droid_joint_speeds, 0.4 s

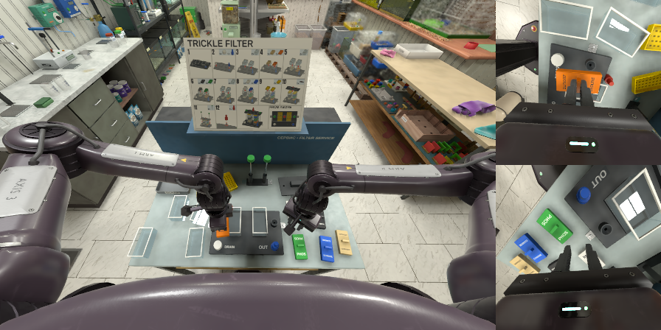R joints 81 49 -111 122 -69 -19 18, 335 -177 103, 0 0 -100, 62 79 0, 28. L joints 86 31 -111 119 -72 -14 94, 335 95 127, 0 1 -100, 99 12 0, 7. Torso joints 877. Base. Head 0 52. Camera 131 -1 730, 61 0 -79, 0 -100 0

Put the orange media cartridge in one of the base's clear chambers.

[-0.02, 0.61, -0.05, 0.11, 0.12, -0.04, 0.17, 0.74, 0.06, -0.79, 0.07, -0.55, -0.02, 0.26, 0.09, 1.00, 0.005, 0.000, 0.000, 0.000, 0.00, 0.00]
